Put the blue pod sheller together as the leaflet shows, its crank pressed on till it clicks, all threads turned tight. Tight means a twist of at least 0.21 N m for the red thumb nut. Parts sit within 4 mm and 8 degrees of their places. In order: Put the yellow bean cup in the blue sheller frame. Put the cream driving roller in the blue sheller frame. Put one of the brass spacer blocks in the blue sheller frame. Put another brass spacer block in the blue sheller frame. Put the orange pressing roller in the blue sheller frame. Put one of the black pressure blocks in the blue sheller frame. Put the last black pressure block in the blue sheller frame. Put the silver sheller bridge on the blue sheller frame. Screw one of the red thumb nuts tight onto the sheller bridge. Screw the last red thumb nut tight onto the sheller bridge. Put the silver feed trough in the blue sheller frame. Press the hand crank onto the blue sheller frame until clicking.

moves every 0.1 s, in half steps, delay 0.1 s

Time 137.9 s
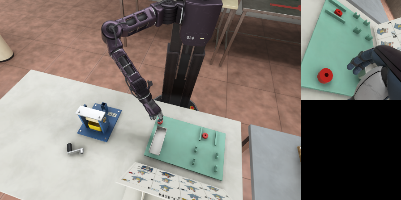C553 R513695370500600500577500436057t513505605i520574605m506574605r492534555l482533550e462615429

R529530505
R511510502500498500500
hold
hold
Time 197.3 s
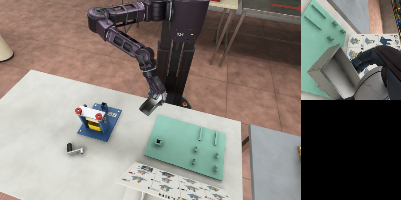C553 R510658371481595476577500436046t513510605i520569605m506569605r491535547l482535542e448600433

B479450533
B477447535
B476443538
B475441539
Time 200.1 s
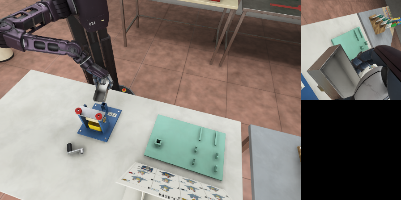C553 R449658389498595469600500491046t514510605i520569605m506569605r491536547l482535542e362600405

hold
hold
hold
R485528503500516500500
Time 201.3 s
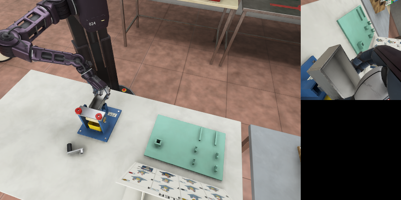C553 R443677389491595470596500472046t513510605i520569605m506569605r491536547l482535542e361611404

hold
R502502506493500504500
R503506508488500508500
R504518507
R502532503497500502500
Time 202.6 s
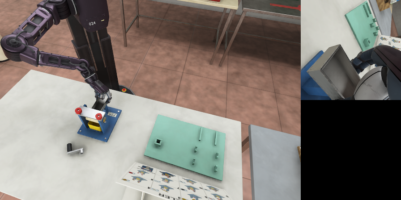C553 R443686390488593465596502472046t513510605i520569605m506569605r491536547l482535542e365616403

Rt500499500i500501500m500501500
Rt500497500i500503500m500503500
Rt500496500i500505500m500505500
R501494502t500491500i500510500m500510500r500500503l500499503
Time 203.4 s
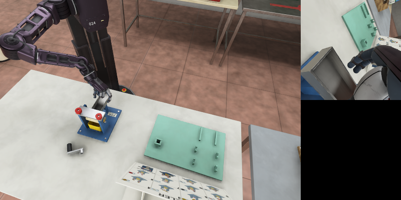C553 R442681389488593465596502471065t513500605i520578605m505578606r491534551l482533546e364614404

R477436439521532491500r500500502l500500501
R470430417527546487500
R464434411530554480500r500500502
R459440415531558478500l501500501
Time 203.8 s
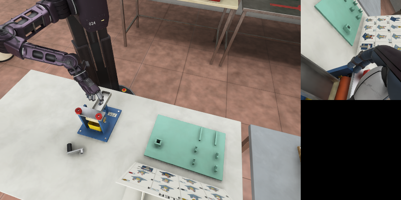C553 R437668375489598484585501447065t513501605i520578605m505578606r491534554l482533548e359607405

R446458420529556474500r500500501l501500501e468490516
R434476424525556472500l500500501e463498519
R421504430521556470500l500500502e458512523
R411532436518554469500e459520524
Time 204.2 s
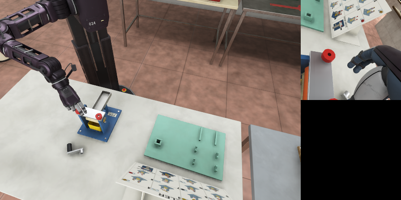C553 R425661359507600506556501417065t513501605i520578605m505578606r491534555l482533549e352605409

R419564441510542475500
R436584441505528482500
R459600443502514492500
R476608444
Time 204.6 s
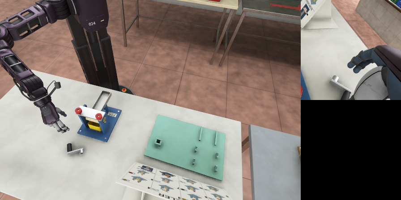C553 R410675346526596510532501405065t513501605i520578605m505578606r491534555l482533550e347610412

R488608448
R494602454
R496588464
R498572475
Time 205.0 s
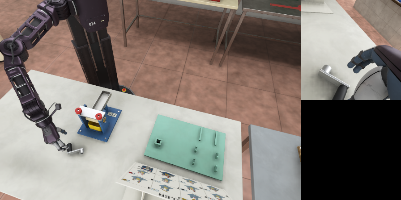C553 R406696335527596509531501405065t513501605i520578605m505578606r491534555l482533550e359622407

R501542490
R503516501
hold
hold
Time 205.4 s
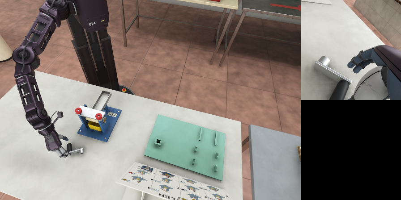C553 R406704332526596509531500405065t513501605i520578605m505578606r491534555l482533550e367632406

R502498503
hold
R502504503t500502500i499499500m500499500
R502514506501502502500t500511500i499495500m500494499r500500499l500500499
R500524504t500503500i500498500m500498500r500499500
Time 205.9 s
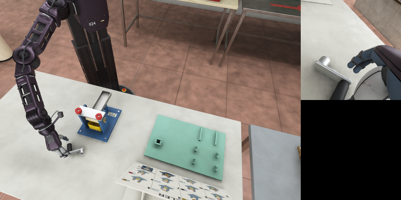C553 R406705332526596509531500405064t513501605i520578605m505578606r491534555l482533550e367633406

R499530503t500513499i500493500m500493499r500500499l500500498
R502526503t499496499i500501500m500501500r500500501l501500500
R502512503i500501500
Rt499493500
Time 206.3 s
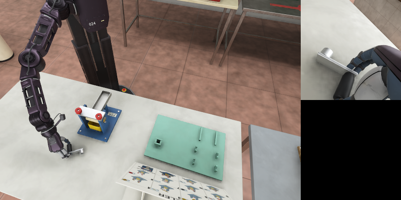C553 R406710332526596509531501405050t513510605i520572605m505572605r491534554l482533549e371637407

R499498503l500500501
Rt500499500
hold
Rt500512500i500489500m500489500
R500500504t501506500i500498500m500497500
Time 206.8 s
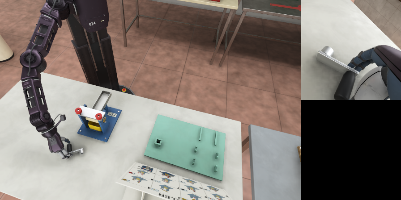C553 R406711332526596509531501405059t512503604i520575605m505575605r492534556l482533550e371638407

Rt501517499i499493500m500492499r500500498l500500498
R502498503t502529494i499488498m499487497
R501496502t503536490i499482497m499482495r500500497l501500498
Ri499482497l501500498
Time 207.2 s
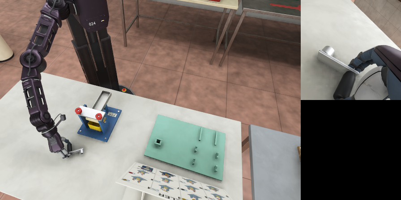C553 R406711333526596509531501405046t513511604i519570606m505570605r492534554l482533549e371638407

Rt503536488i499479496m500479494r500500498
Rr500500498l500500498
Rt503536488r500500498l500500498
Rr500500498
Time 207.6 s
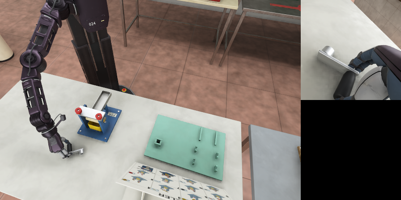C553 R406711332526596509531501405045t513512604i520569605m506569605r492534552l482533547e371638407

hold
R502496506t503534490i498482497m499481495r500500498l500501498
Rt503532491i498483497m499482496
Rt502530492i498484498m499483496r500501498
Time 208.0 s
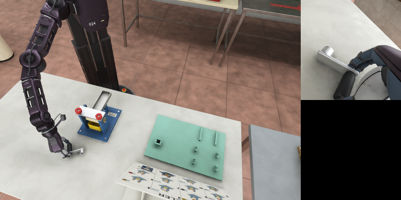C553 R406711333526596509531501405045t512511605i520569605m506569605r492534549l482534545e371638407

Rt502529493m499484497l500501499
Ri499485498r500501499
Rt502528493r500501499
R499490503
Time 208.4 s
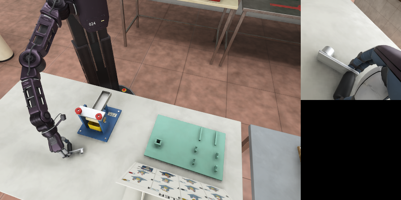C553 R406711333526596509531501405045t512511605i520569605m505569605r492535548l482535543e371637407

R499480506
R499470513500494500500t502531492i499484498m500483496r500501499
R498464523499486503500
R493456538495470508500t502532491i499483497m500483495e448456505
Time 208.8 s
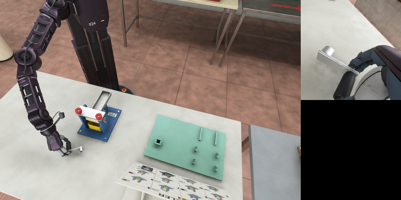C553 R406707334525596510533501406045t512511605i520569605m506569605r492536547l482535543e367634407

R490450551495456510500
R490448559493446512500
R492450558490440511500
R491450556488438510500
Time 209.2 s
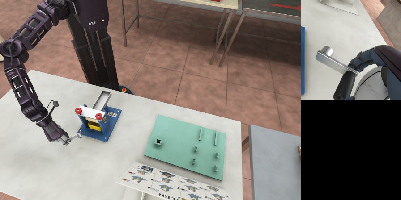C553 R403697344514598511562501421045t512511604i520568605m506569605r492536547l482535543e356626409

R491450556488438510500t503531492i498485498
R490448559487440509500
R489452560488444508500
R489466553491456504500
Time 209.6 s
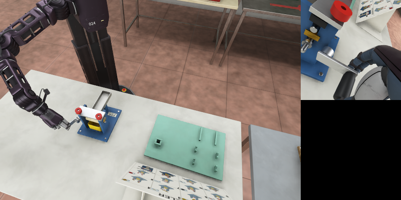C553 R400687355503600505589500455045t512511604i520569605m506569605r492536547l482535543e346621414

R493486540494472502500
R496512524498486501500
R499530510
R502524503
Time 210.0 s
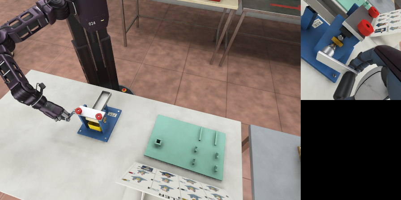C553 R399686362500600502596500471045t512511605i520569605m506569605r492536547l482535543e341618417

hold
hold
hold
R506498501501502502500
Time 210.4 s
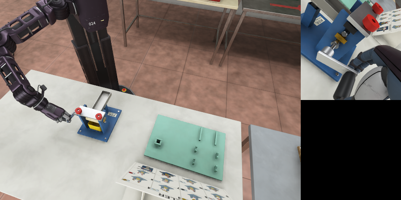C553 R399688362500600502596500471045t512511605i520569605m506569605r492536547l482535543e341620417

R511500498502504503500
R518500495
R526498495
R519498497
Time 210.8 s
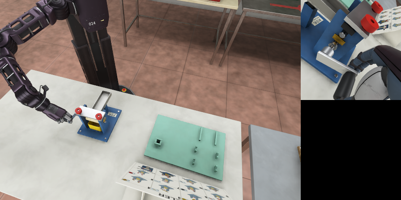C553 R401689361499600503595502470045t512511605i520569605m506569605r492536547l482535543e343620415

hold
Rt504532491i499484497
hold
hold
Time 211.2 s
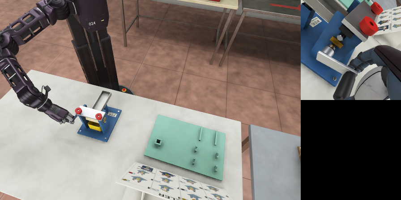C553 R403689361499600503595502470045t513511605i520569605m506569605r492536547l482535543e345621414

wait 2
R501500502
hold
Rt502532492m499484496
hold
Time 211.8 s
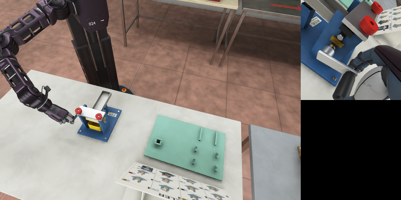C553 R403689361499600503595502470045t513511605i520568605m506569605r492536547l482535543e345621414

hold
R506498501e506496494
R512498500t501531492i499485498
R513498499
R514498500
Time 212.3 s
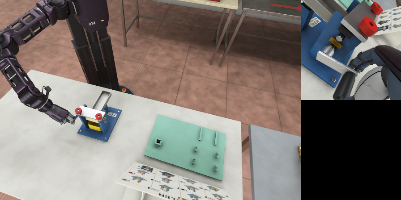C553 R404689360499600503595502470045t512511605i520568605m506568605r492536547l482535543e345620414

R516498502
R517498504
R517500504t505531492i499487498m499485496
R518500502t505531493i499489499m499487497
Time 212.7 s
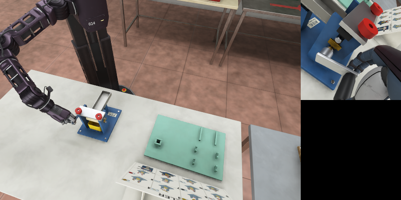C553 R406689360499600503595502469045t510509604i520566605m506567605r492536547l482535543e347620413

R518498502
R515498505t506534493i499492499m499490498
R505498504
R496498505
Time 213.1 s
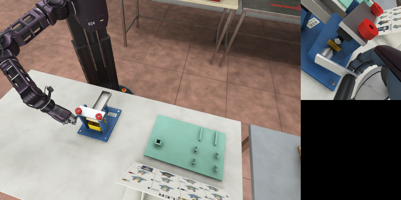C553 R406689360498600503595502469046t510506604i519564605m505565605r492536547l482535543e347621413

R491498504
R486498504
Rt506531492i499489498m500487496
R495498503i499486498m500485496
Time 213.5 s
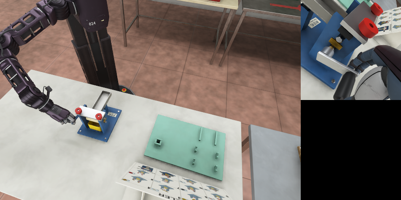C553 R404689360499600503595502470045t512511605i520569606m505569606r492536547l482535543e346620414

Rt504531491i499483497m500482495
Rt504535489i499480496m500480494
R498500501t503533490i499482497m499482495
R499514498508500497500t503528493i499485498m499484496
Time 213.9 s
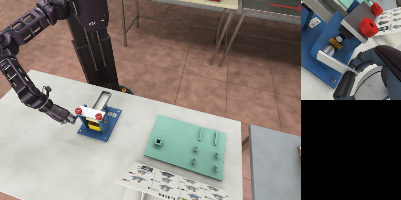C553 R404689360499600503595502470045t513512605i520569605m506569605r492536547l482535543e345620414

R500530496518500491500t502525494i499487498m499486497
R502540499523500488500t502522495i499488498m500488497
R502540503524502489500t502520496i499489499
R505538511522502490500t502519496i499490499
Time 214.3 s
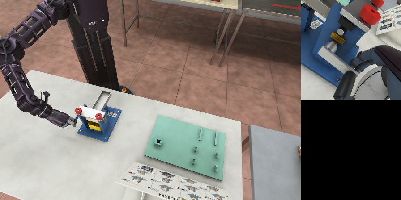C553 R404695360506599516595499470046t513511604i520569605m505569606r492536547l482535543e350625412

R506536517521500489500t502518497m499489497
R507532522522500490500i499491500m499489498
R509528525522500493500t502518498m499490498
R511524528522500493500t502517498m500490498
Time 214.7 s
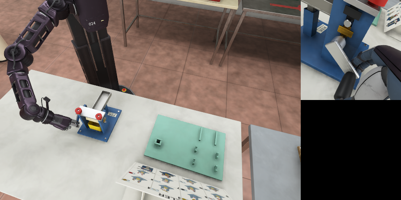C553 R405702364513594532595498469046t513510604i520569605m505569606r492536547l482535543e357632410

R511520531523500492500
R510514534525500494500i499493500m500491498
R510508534522500493500t501518498i499493499
R508504523514500496500t501517498
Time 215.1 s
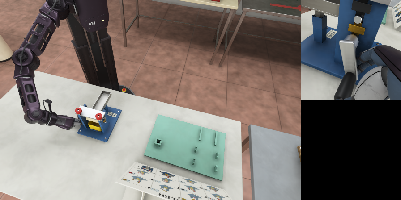C553 R407706370517586548595498469046t513510604i520569606m505569606r492536547l482535543e362638410

hold
hold
hold
R503498508
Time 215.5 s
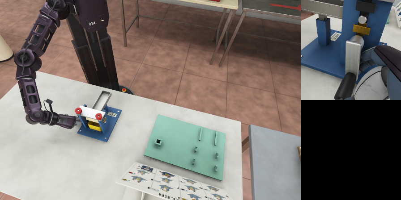C553 R408706372519583552595498469046t513510604i519569605m505569606r492536547l482535543e363639410

R503498512
hold
hold
hold
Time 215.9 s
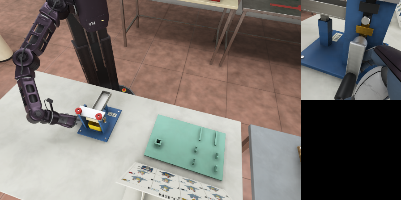C553 R408706373519584552595498469046t512510605i519569605m505569606r492536547l482535543e362639411

Rt500509499i500496500m500496499
R501498502t500501500i500500501m500499500
R501496502t500498500i500502500m500502500
R500496500t500496500i500504500m500504500
R500496500t500494500i500506500m500506500r500500501l500500501
R500494500t500495500i500504500r500497503l500499503
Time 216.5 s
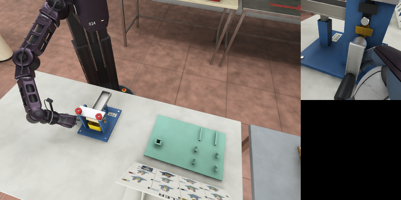C553 R408706373519584552595498469053t512507604i519572605m505572606r492536547l482535543e362638411

R497482492t500498500m501502500r500498505
R495470484m501500499r500499503l501499504e503482491
R493462478r500500502l500500503e506478491
R493458478r500501503e507480488
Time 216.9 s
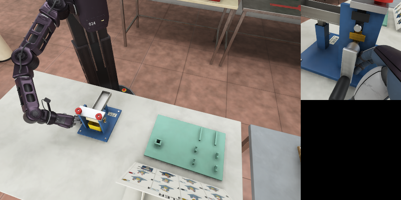C553 R407702370519584551595498469059t512503604i519575605m505575605r492534551l482534547e362637410

R492454477
R491450482r500500503l500500501
R489442502r500499502l501499502
R490434528
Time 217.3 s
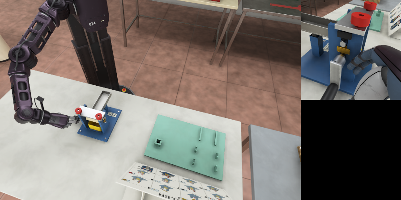C553 R405692366519584551595498469059t512504604i519575605m506575605r492534554l482534549e362632408

R491440563
R496452593
R499458605
R500460603
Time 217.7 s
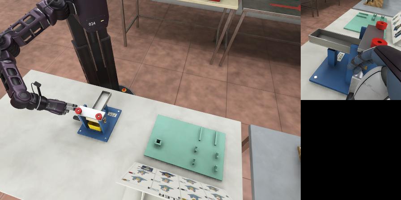C553 R404681380518584551595498469059t512504604i519575605m506575605r492534555l482533550e345623415

R499466591
R501474575
R502484544
R501494516
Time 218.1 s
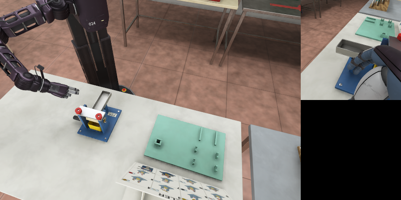C553 R404674397519584551595498469059t512504604i519575605m506575605r492534555l482533550e332614424

hold
hold
hold
hold
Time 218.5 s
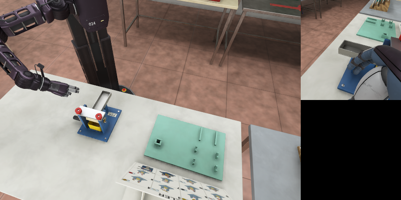C553 R404674398519584551595498469059t512504604i519575605m506575605r492534555l482533550e331614425

hold
hold
hold
hold
